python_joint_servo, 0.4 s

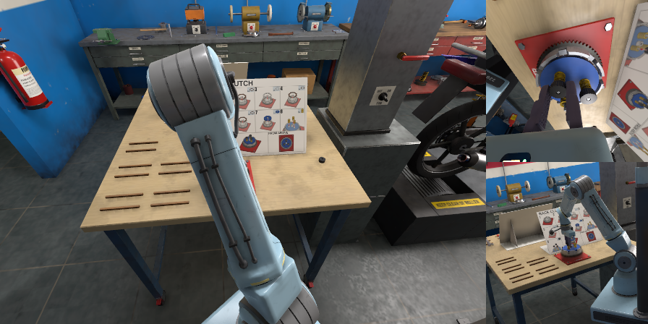R joints -4 28 -36 108 5 59 65, 489 -185 106, 1 0 -100, 84 -54 1, 24. Torso joints 456. Head -40 42. Camera 4 131 610, 57 -48 -67, -64 -76 0
arm.servo_j([-0.065, 0.480, -0.631, 1.881, 0.080, 1.037, 1.126])
arm.gripper.move(0.024)
torso.move(0.456)
head.move(-0.700, 0.732)

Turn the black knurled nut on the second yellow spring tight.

arm.servo_j([-0.233, 0.557, -0.907, 1.909, 0.248, 1.098, 1.861])
arm.gripper.move(0.015)
head.move(-0.697, 0.733)
